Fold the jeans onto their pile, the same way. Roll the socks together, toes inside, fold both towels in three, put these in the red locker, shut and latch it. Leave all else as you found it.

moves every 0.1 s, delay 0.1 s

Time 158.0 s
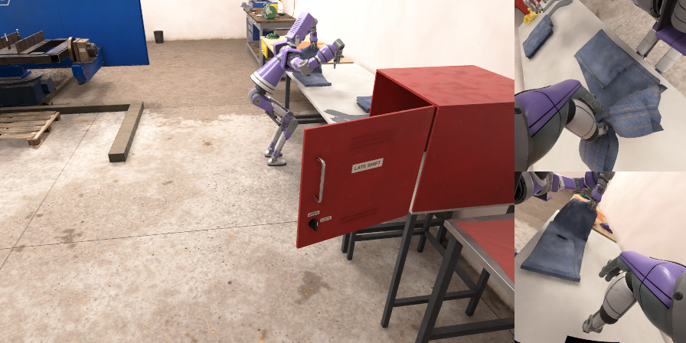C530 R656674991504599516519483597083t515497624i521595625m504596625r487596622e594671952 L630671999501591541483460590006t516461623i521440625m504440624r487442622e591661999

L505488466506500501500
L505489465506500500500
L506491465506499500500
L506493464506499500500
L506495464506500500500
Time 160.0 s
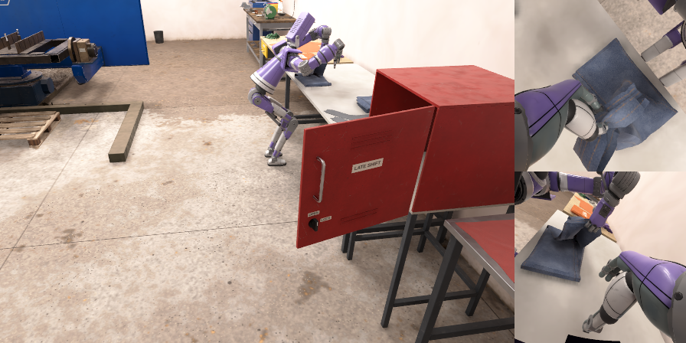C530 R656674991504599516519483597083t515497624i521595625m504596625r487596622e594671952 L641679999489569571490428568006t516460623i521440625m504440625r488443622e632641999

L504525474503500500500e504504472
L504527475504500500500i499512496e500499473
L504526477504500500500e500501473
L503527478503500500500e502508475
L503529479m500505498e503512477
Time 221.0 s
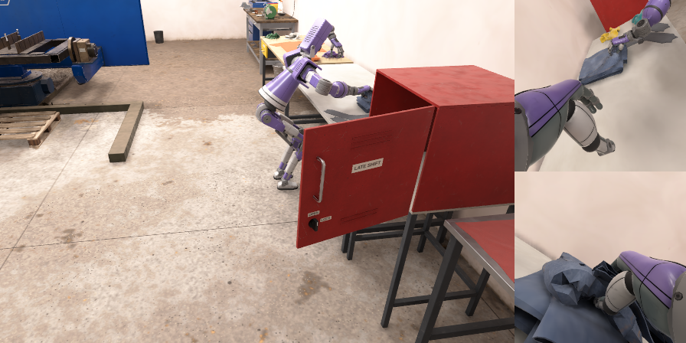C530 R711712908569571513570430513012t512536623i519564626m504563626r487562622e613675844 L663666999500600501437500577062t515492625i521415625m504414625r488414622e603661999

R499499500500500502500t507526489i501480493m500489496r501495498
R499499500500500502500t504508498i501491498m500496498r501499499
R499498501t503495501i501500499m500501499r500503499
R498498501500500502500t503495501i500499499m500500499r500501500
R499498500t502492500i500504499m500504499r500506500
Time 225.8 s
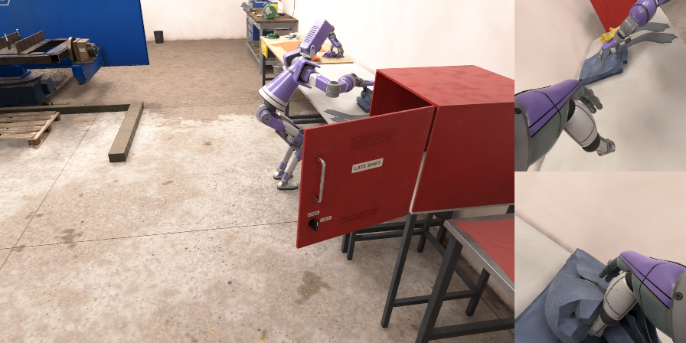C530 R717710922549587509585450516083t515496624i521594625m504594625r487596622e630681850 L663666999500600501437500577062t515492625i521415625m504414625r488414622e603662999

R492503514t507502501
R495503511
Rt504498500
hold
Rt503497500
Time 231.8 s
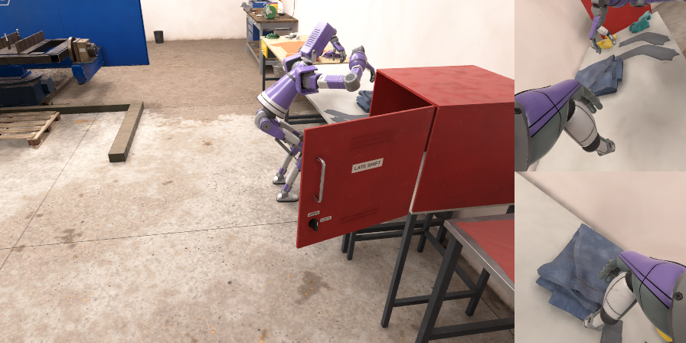C530 R696680898491600499598509516073t515503624i521591625m504591625r487591622e655665829 L661666992500600501437500577062t515492625i521415625m504414625r488414622e601662999

B491461500
B491460500
B491460500
B492461501
B492463500
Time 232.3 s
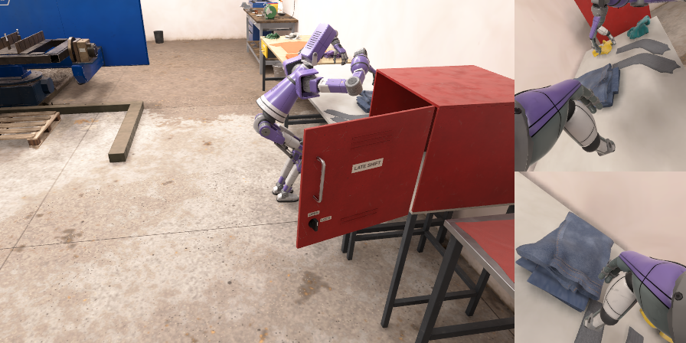C530 R694680876491600499598509516073t515503624i521591625m504591625r487591622e654665807 L660666970500600501437500577062t515492625i521415625m504414625r488414622e600662999

B492465500
B493467500
B493467500
B494470500
B494472500
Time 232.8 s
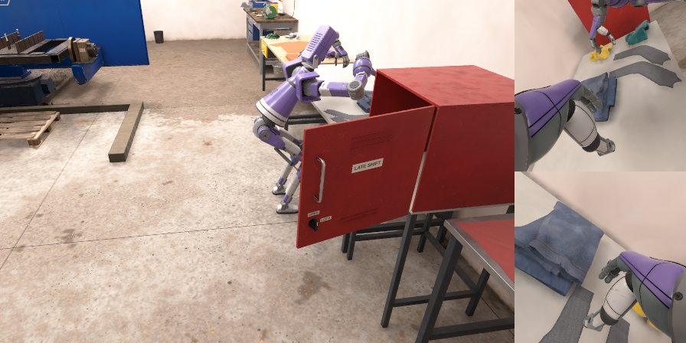C530 R693680858491600499598509516073t515503624i521591625m504591625r487591622e653665789 L659666951500600501437500577062t515492625i521415625m504414625r488414622e599662999

B494475500
B495477500
B496480500
B497484500
B497487500
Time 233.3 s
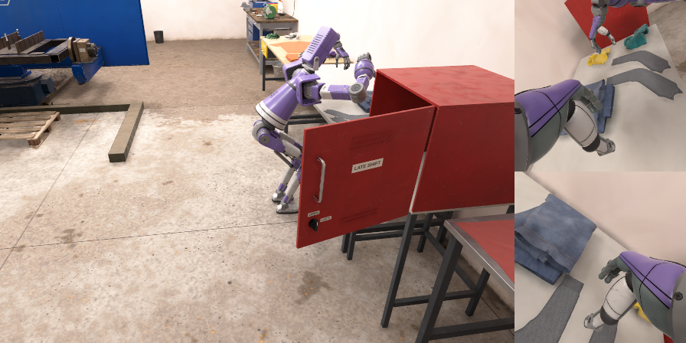C530 R693680845491600499598509516073t515503624i521591625m504591625r487591622e652665777 L658666939500600501437500577062t515492625i521415625m504414625r488414622e598662994

B498491500
B499495500
hold
hold
hold
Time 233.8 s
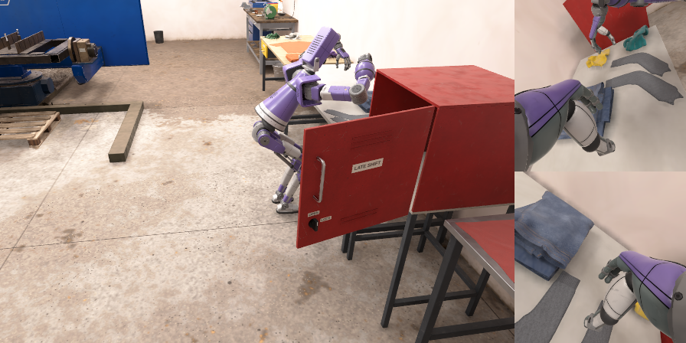C530 R693680842491600499598509516073t515503624i521591625m504591625r487591622e652665775 L658667936500600501436500577062t515492625i521415625m504414625r488414622e598662992

hold
hold
B496500500
B484501500
B468502500
B454502501
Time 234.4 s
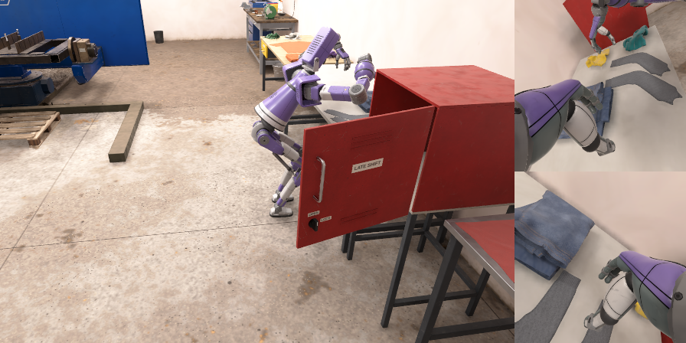C530 R689680842491600499598509516073t515503624i521591625m504591625r487591622e646665774 L655667935500600500437499577062t515492625i521415625m504414625r488414622e592662991

B446503501
B448503501
B457502500
B470501500
B486501500
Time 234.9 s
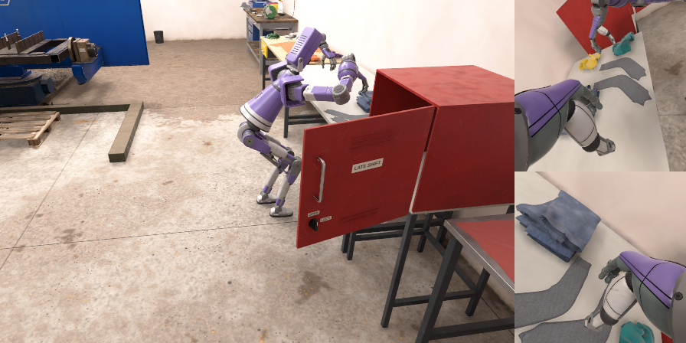C530 R663680839492600499598508517073t515503624i521591625m504591625r487591622e622665772 L628666933501600501436500577062t515492625i521415625m504414625r488414622e567662989

hold
hold
hold
hold
hold
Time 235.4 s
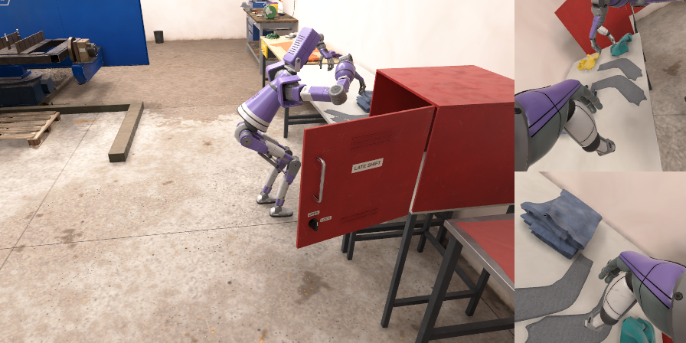C530 R662680839491600499598509517073t515503624i521591625m504591625r487591622e621665772 L627667933500600501436500577062t515492625i521415625m504414625r488414622e567662989

hold
hold
hold
R511500503t500501500i500499500m500499500r500499500 L502506487500499500500t500499500i500501500m500501500r500501500
R523501507500499499500t500503500i500497500m500497500r500498500 L505513472t500497500i500503500r500503500
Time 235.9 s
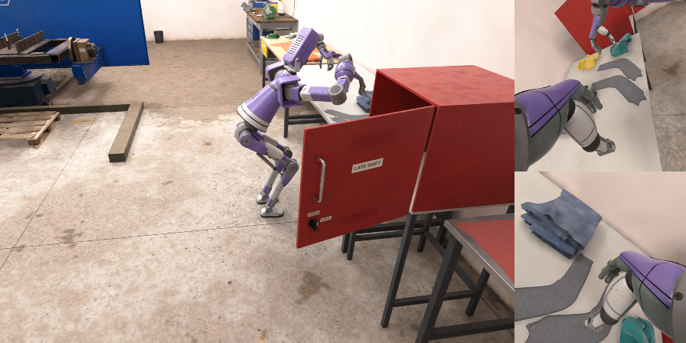C530 R663680840492600499598508517073t515503624i521590625m504591625r487591622e622665772 L627667931500600501436500577062t515492625i521415625m504414625r488414622e567662988

R533504511500498499500t500506501m500499500r500497500 L507519460500498500500t500499500i500502500m500502500r500502500
R538506512500498499500t501516500i500492500m500496500r500496500 L508523454500497500500t500497500i500502500r500503500
R539509513500498498500t500501500i500499500m500499500 L508525453500497500500t500489499i500506500m500504500e525497489
R538511513501498498500t500510499i500493500m500495499r500496500 L507526455499497500500t500497500i500502500r500503500e525496487
R535512512501497498500t499497500i500499500m500496500 L506526458499497500500t500496500i500504500m500503500
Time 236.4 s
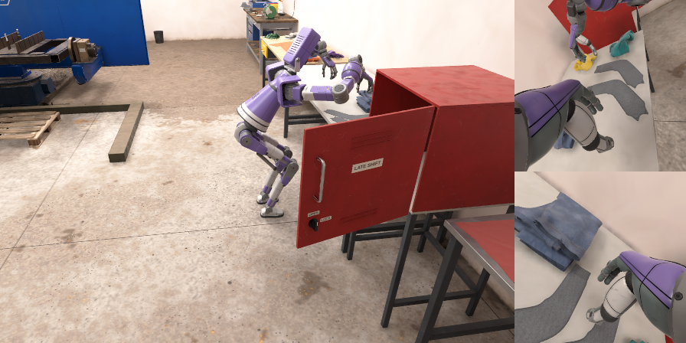C530 R682683846493600499598507520058t515513624i521584625m504586625r487586622e628667782 L631679908500600501432499574049t515483624i521420625m504418625r488418622e579661983

R533514512500497497500t500499500i500498500m500498500 L506527460499497500500t500502500i501500500m500502500r500502500
R530517511500498497500t500497500m500497500r500497500 L506527465
R528518510501498498500t500501500i500497500 L505527469500498500500t500501500i500501500m500502500r500502500
R525519509501498498500t500504500m500499500r500496500e505507511 L504527472500497500500t500496500i499503500
R523520509500498498500t501515499i500492500m500497500r500495500e505507512 L504528475499497499500t500498500i500502500m500502500r500502500
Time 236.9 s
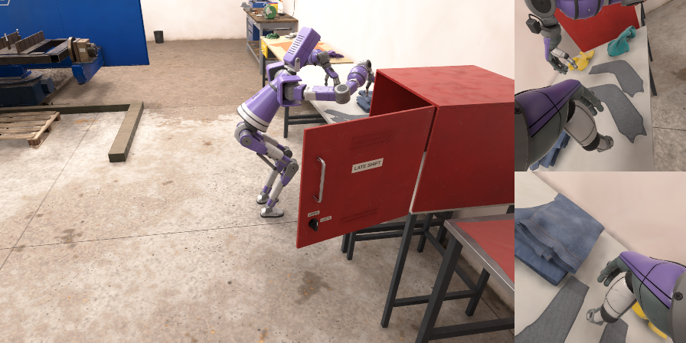C530 R698692851495600500597505525052t515514624i521580625m504582625r488581622e633670790 L633694890499600501429498570048t515484624i521422625m504421625r488421622e593663975

R519522509500498498500t500503500i500497500m500496500e505508511 L504528480499497499500t500495500i500503500m500502500r500502500
R516523508500498498500t500508499i500494500m500496500r500496500 L503528485500497500500t500490498i500506499m500504499r500503500e512508491
R514523507501498497500t499497500i500499500m500499500 L502529489500497500500t500499500i500501500m500501500e509509493
R511524506501498498500t500502500i500498500m500499500 L501529492500497500500t500503500m500501500
R508528506t500496500i500501500m500497500 L500529497
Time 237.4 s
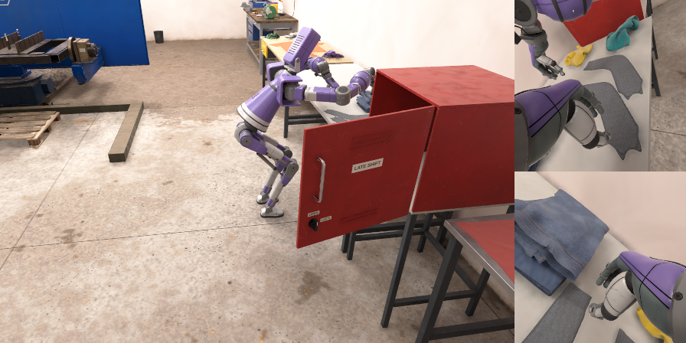C530 R706704855498600500596502528040t515521624i521574625m504578625r488576622e634676795 L635709882499600501425499566040t515479624i521425625m504424625r488424622e599668971

R507532506500499499500i500501500 L500530499
R506538505t500497500 L500531500
R504540504 L500530500
R502535503 L500525500
R501526502e499509500 L499517500
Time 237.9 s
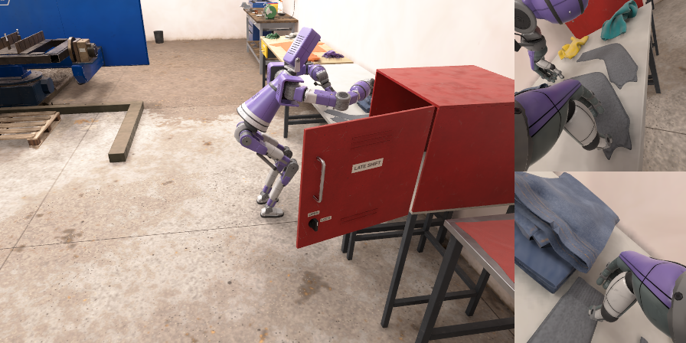C530 R709723858499600500596501529042t515518624i521575625m504575625r488576622e634685797 L635724881499600501425499566042t515481624i521425625m504424625r488424622e599678971

R500515501 L499509500
hold
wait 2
R500500500 L500501500
R500502500 L500502500
R500503500 L500503500
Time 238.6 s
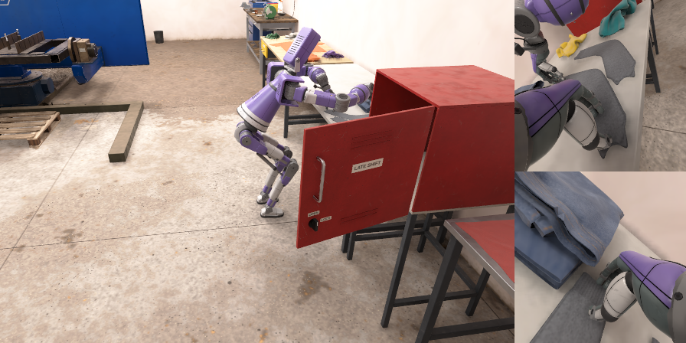C530 R709727858499600500596501529042t515518624i521575625m504575625r488576622e634686797 L635727881499600501425499566042t515481624i521425625m504424625r488424622e599679971

R500503500 L500503500
R500503500 L500502500
R500503500 L500502500
R500503500 L500503500
R500503500 L500503500
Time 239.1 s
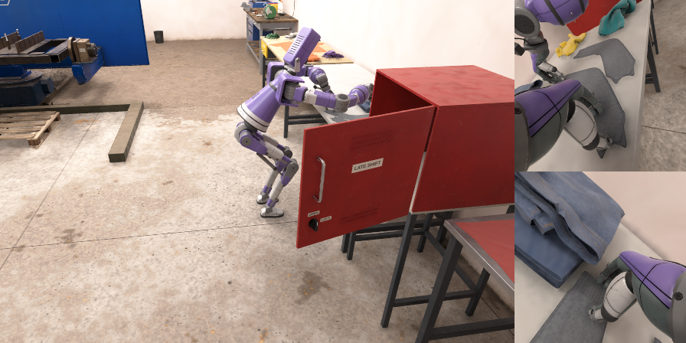C530 R709728858499600500596501529042t515518624i521575625m504575625r488576622e634687797 L635728881499600501425499566042t515481624i521425625m504424625r488424622e599680971

R500504500 L500503500
hold
Ri500501500
Rm500501501
Rt500500501
hold
Lm500500501
hold
Ri501502501m500502501
hold
L500503501500500500500
Ri500501500 L500503501499500499500
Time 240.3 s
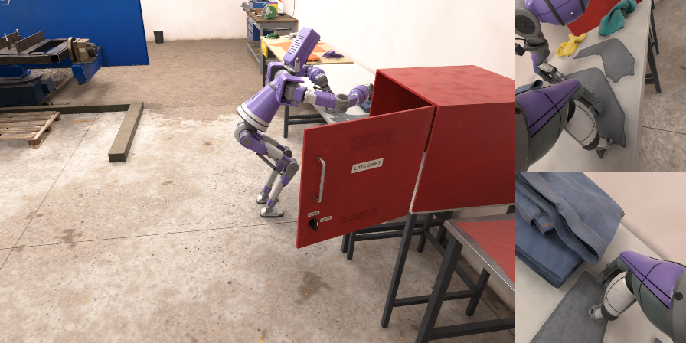C530 R709728858500600500596500529042t515518625i521575626m504575625r488576622e634687797 L635729881500600500425500566042t515482624i521425625m504425625r488424622e599681971

L500502501498500499500
Rt500500499
R499504500t500504499i500498500m500499500r500495500 L501503500m500501500r500504500
R498504499t501511498i500494499m500497499r500493500 L501503499t500493499i500504499m500503499r500507500
R498504499t501517497i500490498m500495499 L502503499t501486498i500508499m500504499
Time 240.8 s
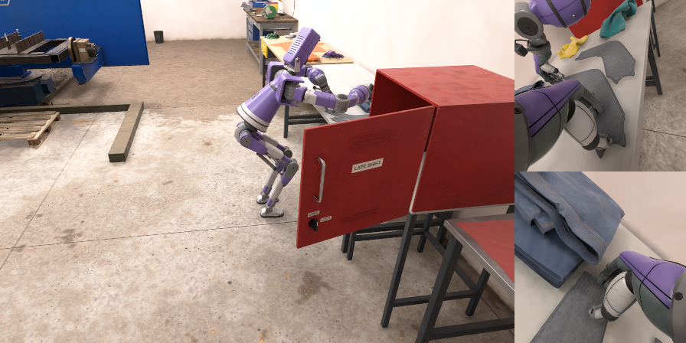C530 R709728858500600500596500529039t515521624i521575626m504575625r488573622e634687796 L635729881502600498425502566042t515482624i521425625m504426625r488426622e598681972

R498504499t501516497i500490498m500495499 L502503499t501483497i500509499m500505499
R497504499t501511498i500493499m500495500r500497500 L502502499t501487497i500508499m500505499r500502500
R497503498t500507498i500494499m500496499r500496500 L502502499t500491498i500507499m500505500r500504500
R498503498t500505499i500495500m500496500r500496500 L502502499i500506499m500505500r500505500
R498504499t500504499i499496500m500496500r500496500 L501502498t500496500i500505499m500504500r500505500
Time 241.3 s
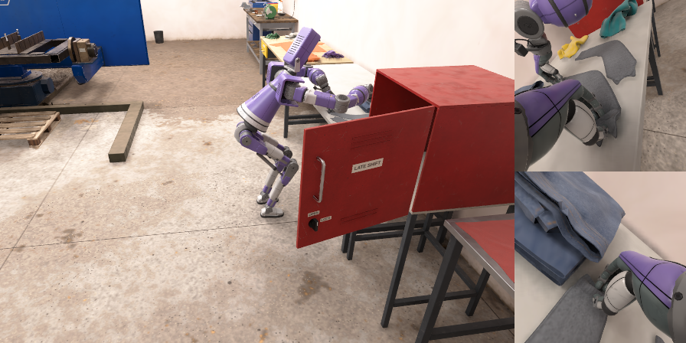C530 R708729858500600500596500529009t516540620i521562623m504567623r488566622e633687795 L636729881501600498425502566012t516462621i521437624m504434624r488433622e599682971

R497503499i499497500r500497500 L501503498t500496500i500505500m500503500r500504500
R497504499t500503499i500497499m500497500r500496500 L502502499t500496499m500503500r500503500
R497504499t500503499i500497499 L502502499t500496499i500504499m500503500r500503500
L502503499t500496499i500504499m500503500r500504500
R498503499t500503500i500497500m500499501r500499500 L502503499
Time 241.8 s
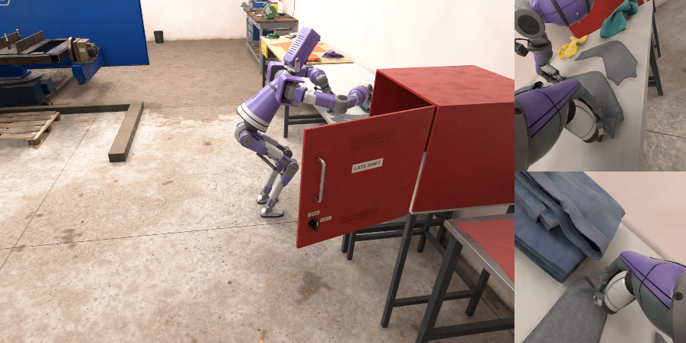C530 R707729857500600500596500529002t517543620i520558623m504561623r488561622e633688794 L637729880501600498425502566002t516458620i521442623m504440623r488439622e600682970

R497504498r500499500 L502502499t501495499i499504499m500502500
R497504498t500504499i500496499m500498500r500498500 L502503499m500502500r500502500
R497504498t500505499i500495499m500498500r500497500 L502503498
Rm500498500 L502502498t501494498i500505499m500501500r500502500
R498504499t500506498 L503502499m500501500
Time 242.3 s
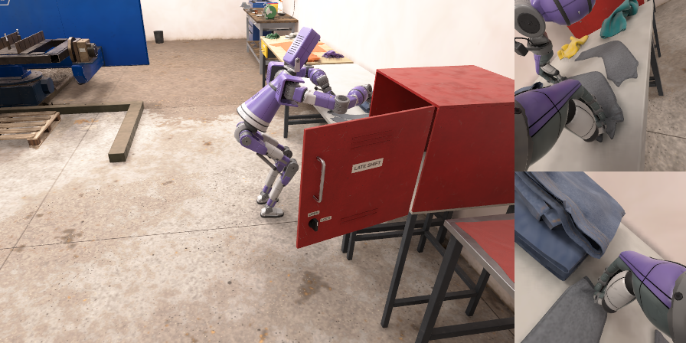C530 R706729857500600500596500529000t517543621i521558624m504559623r488558622e633688793 L637729879501600498425502566000t516458621i520443623m504443623r488443622e601682969

R498505499i500494499m500498500r500499500 L502503499
Rt500506498i500493498r500499500 Lt501493498i500505499m500502500r500501500
R499504499t500507498m500498500 L501503500
Rm500498500r500499500 Li500505498
Rt500508497i499493498r500499500 Lt501491497i500506498m500502500r500501500
Ri499492498m500497499r500498500 L500503500
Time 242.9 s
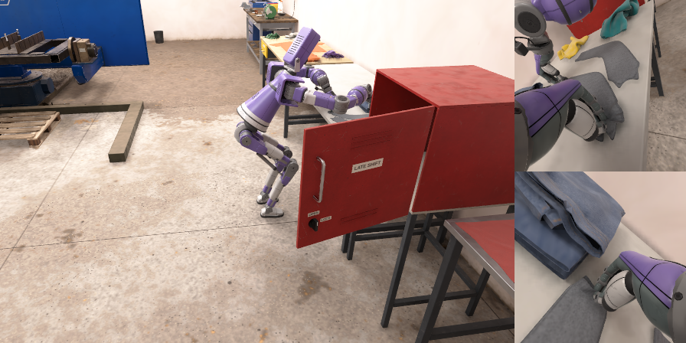C530 R705729857500600500596500529000t516543622i521558625m504557624r488555622e632688793 L638729879502600498425502566000t516458622i521444624m504444624r488445622e601682969

Lr500501500
Li499507498r500501500
Ri500492497 Lm500502499
R500501499t500509496 L500500499t501491497r500501500
R499495498 L500494498
R499487496 L499486496501500500500t501490497m500502500
R499479495 L498479494501500500500r500501500
R498476494t500509497 L498476493501500501500t501490496i500508497m500503499
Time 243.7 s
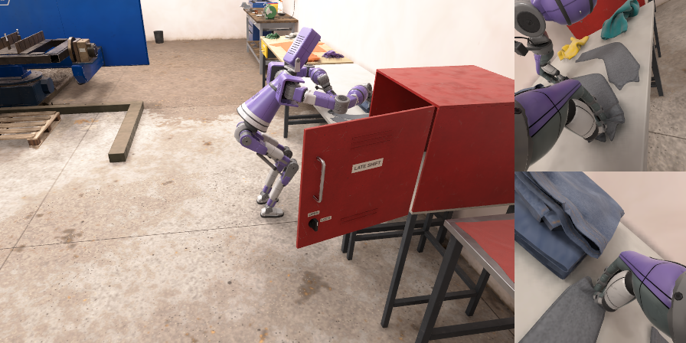C530 R705725856499600500596501529000t516543622i521557625m504557624r488554622e632686792 L638725877501600499425502566000t516458622i521444625m504445624r488447622e603679967

R498476493 L498476493501500501500t501490496i500509497r500501500
R498476493499501500500 L499476494501501501500m500503499
R497477492500502500500i499491497m500497499 L499478495501502501500i499509497
R497478491500503500500r500499500 L498478495500503500500m501503499r500501500e503484494
R497479489500503501500 L498478494500503500500t501489496e502484497
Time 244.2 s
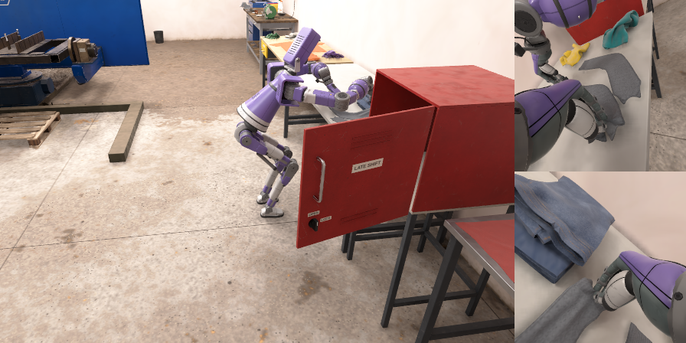C530 R703712852500600500596500527000t516543622i521558625m504557624r488554622e632680789 L637713874500600501426499567000t516457622i522444625m504445624r488448622e605671964

R496479489500503500500t501510496 L499479494500503500500m500503499
R496478488500504500500e496487491 L499479495500503500500
R496479487500504500500 L499479495500503500500i499509497m500504499
R495479485499504500500 L499479495500504500500r500501500
R495482487 L499482496i499510497
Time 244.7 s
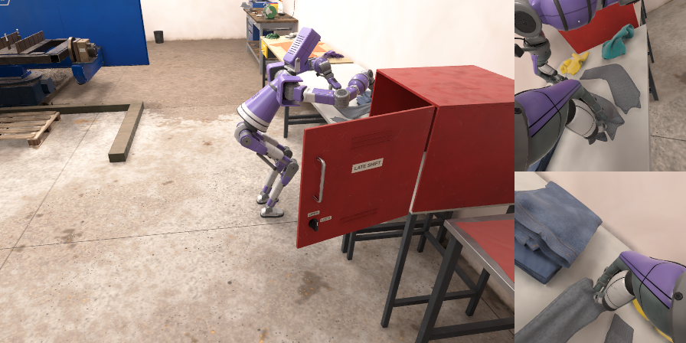C530 R701701845500600500598500521000t516543622i521558625m504556624r488553622e630675785 L636701871500600501430500571000t516458623i521444625m504446625r488449622e606665962

R497486489500502501500 L499487497500502500500t501488495
R498492493 L499492498500502500500m500504498
R499497497500501500500 Lr500501500
Li499510496
hold
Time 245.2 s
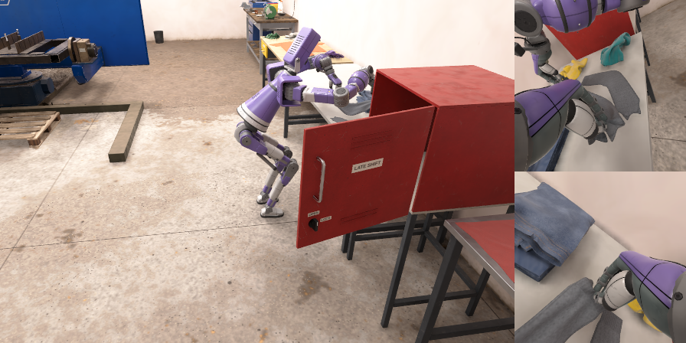C530 R700696841499600500598501518000t516543622i521558625m504556624r488553622e629673783 L636696870500600501433500574000t515458623i521445625m504446625r488450622e607663961

hold
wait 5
R499499500 L500499501
R495496502500503500500 L498497509500503500500
R489493504500506500500 L495493518500506500500
R482491506500509500500 L492491526500509500500
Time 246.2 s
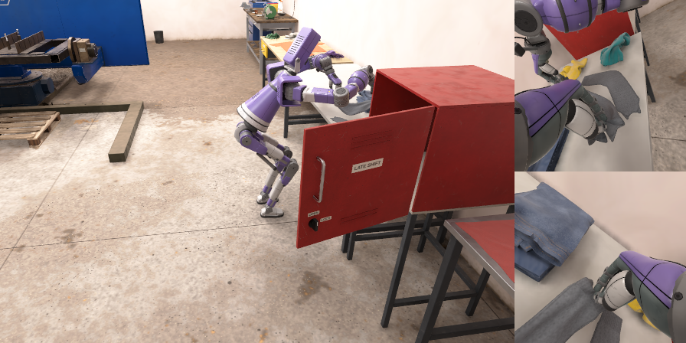C530 R698695842499600500599501515000t516543622i521558625m504556624r488553622e629672783 L635695873500600501435500576000t515458623i521445625m504447625r488450622e604664964

R478490506500511500500 L491490530500511500500
R476490506500512500500 L491491532500512501500e476505525
R476492507500512500500 L492493532500512501500e476503522
R475494507500512500500 L493494531500512501500
R474495507500512500500e501493503 L494495530500512500500
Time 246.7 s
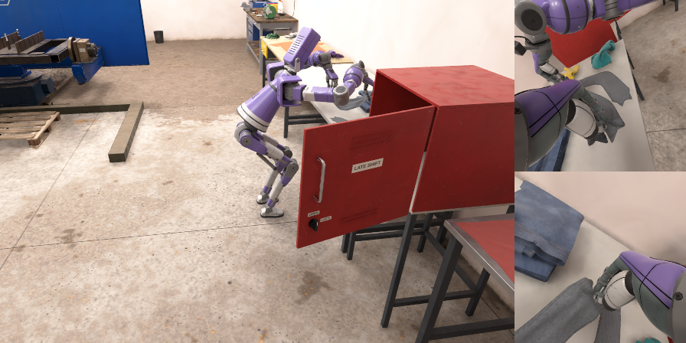C530 R686690845500600500600500495000t516543622i521558625m504556624r488553622e629670784 L631691889500600500451500587000t515458623i521445625m504447625r488451622e592666976

R474495507500512500500e500486503 L495496528500512500500
R474498507499511501500e500484504 L495498527500512501500
R475499507499511501500 L496499525500512501500
R474499506500512501500 L497500524500512500500
R472501506500513501500e498477505 L498501524501513500500e494504503
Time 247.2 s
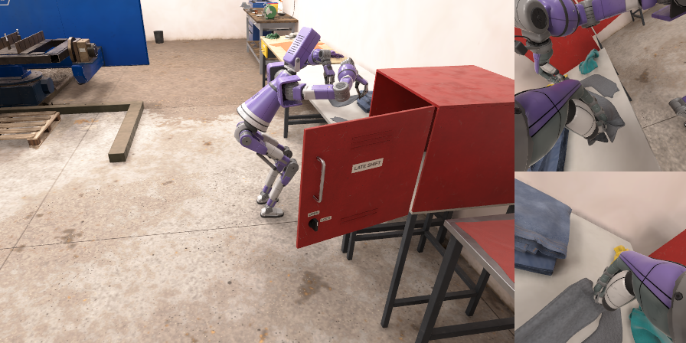C530 R672689849500600500596500473000t516543622i521558625m504556624r488553622e630664786 L628689903500600499472501596000t515458623i521445625m504447625r488451622e583670982

R470503507500514500500e496469505 L498503525501514500500
R467504507500515500500e497472509 L500505525500515500500
R465507508500515501500e498475512 L503508525500515500500
R465510507500515501500e498476515 L505511524501515501500
R467512506500515501500e498478516 L507512522501514501500
